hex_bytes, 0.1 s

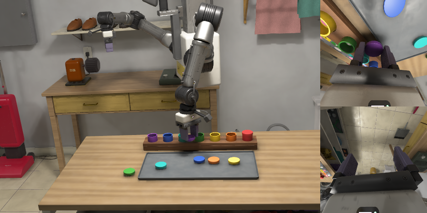R -332 432 2343, 0 100 0, -18 0 98, 94. L 67 675 1555, 0 100 0, -79 0 -61, 43. Base. Camera 763, -3 33 94, 100 8 0

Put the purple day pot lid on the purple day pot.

8008008008008008000006E78787D08068068239AD800800800
